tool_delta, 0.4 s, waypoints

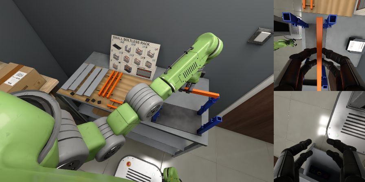R 248 1109 -29, 19 98 -8, -98 19 2, 40, tips 18 -28 147, 18 28 147, -18 28 147, -18 -28 147. L 253 510 379, -1 100 0, 28 0 96, 7, tips 18 11 146, 18 -12 146, -18 -11 146, -18 12 146. Base. Head 20 55. Camera 1625, 0 82 57, 100 0 0

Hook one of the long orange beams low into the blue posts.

R500500500500500500501t500500501i500500500m500500500r500500500 L494503629500500503493t500475486i500538475m500537477r500465477 B500500500
